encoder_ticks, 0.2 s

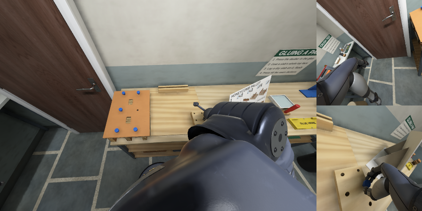R joints -45 22 28 115 -2 -70 80, 185 -543 77, 0 0 -100, 10 -100 0, 18, tips 15 30 124, 23 63 125, 6 62 125, -10 41 61, -21 40 55. L joints 41 108 -67 131 54 -33 49, 380 420 299, 0 0 -100, -100 0 0, 96, tips 15 12 123, 21 -106 124, 4 -106 125, -13 -107 122, -28 -104 102. Torso joints 917. Base. Head -38 55. Camera 107 -44 767, 45 -35 -82, -61 -79 0
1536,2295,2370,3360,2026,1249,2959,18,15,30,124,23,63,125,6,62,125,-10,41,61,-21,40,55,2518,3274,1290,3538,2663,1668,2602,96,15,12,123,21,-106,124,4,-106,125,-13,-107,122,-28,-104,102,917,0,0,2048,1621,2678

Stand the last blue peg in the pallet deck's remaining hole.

1509,2318,2400,3434,2065,1189,2951,3,16,42,120,22,58,123,6,56,122,-10,41,60,-21,40,54,2518,3275,1292,3539,2667,1667,2600,96,15,12,123,21,-106,124,4,-106,125,-13,-107,122,-28,-104,102,916,0,0,2048,1621,2678
